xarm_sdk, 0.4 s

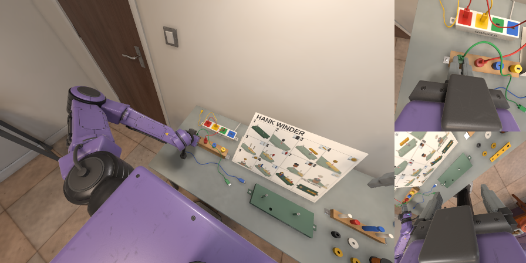R 378 -330 384, 0 0 -100, -48 -88 0, 94. L 445 256 80, 65 3 -76, 4 -100 -1, 11. Base. Camera 108 37 711, 48 30 -82, 53 -85 0
right.set_servo_cartesian([378.2, -330.3, 384.2, -179.9, -0.1, -28.9])
right.set_gripper_position(850)
left.set_servo_cartesian([445.2, 255.9, 80.1, -179.6, -40.2, 2.0])
left.set_gripper_position(102)
base.move(0.0, 0.0, 0.0)

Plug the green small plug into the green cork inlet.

right.set_servo_cartesian([380.5, -329.8, 384.0, -180.0, 0.0, -28.9])
left.set_servo_cartesian([444.6, 255.5, 80.2, -179.7, -38.8, 2.0])
left.set_gripper_position(328)
